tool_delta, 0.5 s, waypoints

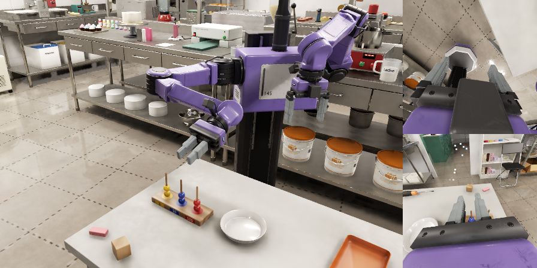R -38 431 772, -61 29 -74, -79 -13 60, 25. L 324 385 942, 0 100 0, -99 0 -14, 94. Camera 595, 0 43 90, 100 -1 0

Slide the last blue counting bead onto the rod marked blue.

R520503472500500500569 L500500500500500500500
